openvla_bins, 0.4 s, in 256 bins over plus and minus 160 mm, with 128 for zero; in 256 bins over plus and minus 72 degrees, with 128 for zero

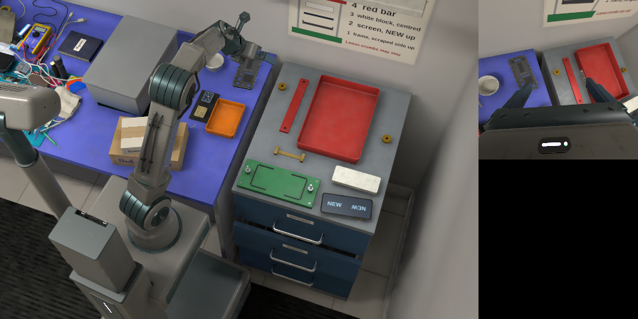R 58 -328 1903, 53 13 84, 77 32 -55, 110. Base. Camera 1689, -4 -51 -86

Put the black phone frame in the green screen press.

120 122 206 127 105 121 255 128 128 128
